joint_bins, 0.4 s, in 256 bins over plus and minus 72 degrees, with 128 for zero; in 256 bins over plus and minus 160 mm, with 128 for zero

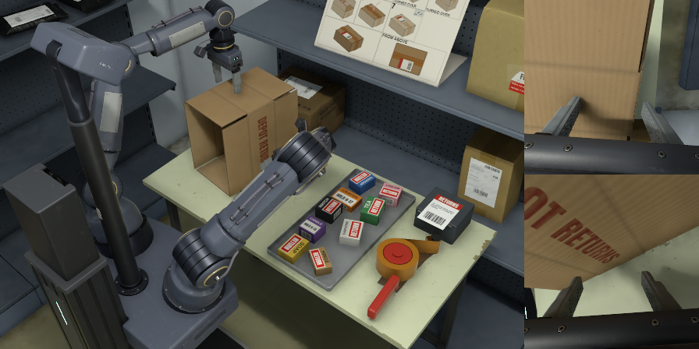R joints 11 43 19 89 15 52 -65, 510 -44 75, -6 70 -71, 85 -34 -41, 77. L joints -14 33 7 56 -22 97 10, 537 156 278, 0 -2 -100, 14 99 -2, 80. Torso joints 361. Base. Camera -490 -941 1218, 54 52 -66, 66 -75 -5

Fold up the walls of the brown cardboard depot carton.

150 130 139 138 178 132 143 209 139 126 132 130 142 124 123 186 128 128 128 128
